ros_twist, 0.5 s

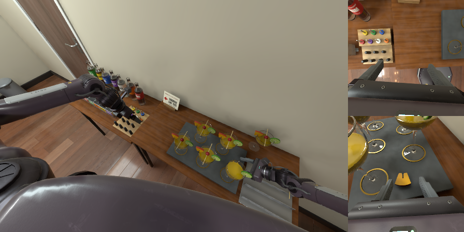R 415 -317 45, 34 68 -65, 90 -44 0, 65. L 473 342 243, 27 -13 -96, -43 -90 0, 110. Base. Camera 126 17 822, 56 14 -81, 23 -97 0

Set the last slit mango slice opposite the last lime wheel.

right_twist: {linear: {x: -0.020, y: -0.004, z: -0.003}, angular: {x: -0.04, y: 0.02, z: -0.07}}
right_gripper: {position: 0.054}
left_twist: {linear: {x: 0.000, y: 0.000, z: 0.000}, angular: {x: 0.00, y: 0.00, z: 0.00}}
left_gripper: {position: 0.110}
cmd_vel: {linear: {x: 0.000, y: 0.000}, angular: {z: 0.000}}
